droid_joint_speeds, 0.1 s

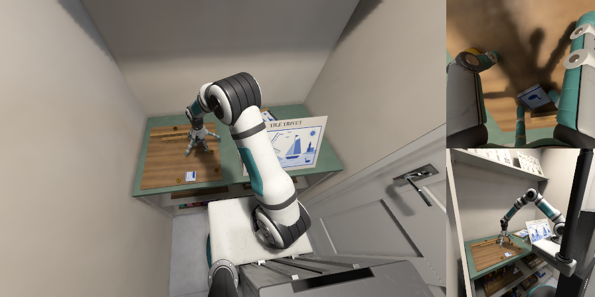R joints -25 41 96 0 43 2, 573 240 29, 0 0 -100, 92 40 0, 115, tips 0 -66 147, 111 -36 131, 39 53 146, -38 53 146, -113 -37 129. Torso joints 644. Base. Head -8 56. Camera 13 179 778, 55 -8 -83, -13 -99 0

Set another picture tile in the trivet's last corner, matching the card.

[0.00, 0.03, 0.00, 0.00, -0.03, 0.00, 0.34, 0.000, 0.031, 0.000, 0.000, 0.000, 0.000, -0.016, -0.030, 0.000, 0.021, -0.026, 0.000, 0.000, 0.000, 0.000, 0.000, 0.000, 0.000, 0.00, 0.00, 0.00]
